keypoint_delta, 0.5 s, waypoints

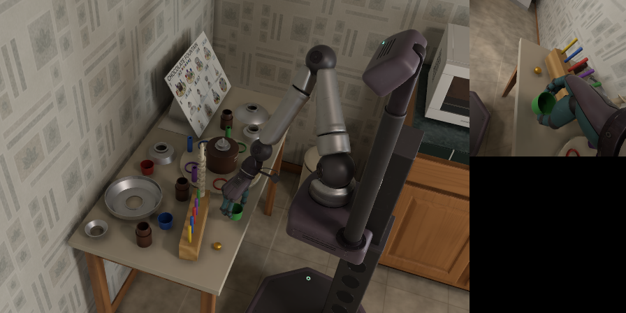R 90 1329 1191, 0 100 0, -74 0 -68, 45, tips 15 16 124, 24 76 125, 6 75 125, -10 41 57, -22 41 52. Base. Camera 1398, 4 67 74, 100 -7 0

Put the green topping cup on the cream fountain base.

R506433589495501481505500517t500515498i499492499m500491498r499501499l500501499
